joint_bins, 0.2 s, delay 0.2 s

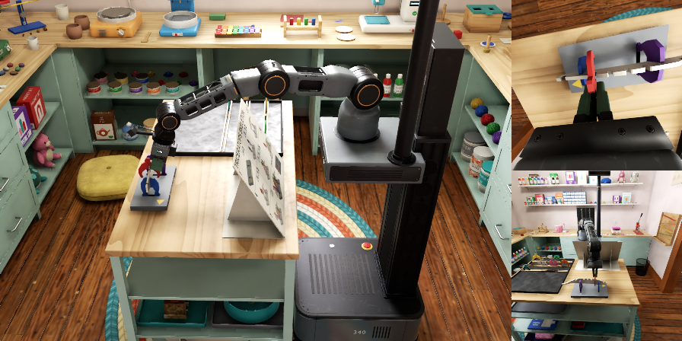R joints -14 72 40 -4 53 -165, 722 169 903, 29 1 -96, 2 -100 0, 5. Torso joints 536. Base. Camera 362 1639 1879, 2 -83 -56, -100 -2 -1

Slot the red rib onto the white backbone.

128 132 126 128 126 128 8 128 128 128 128
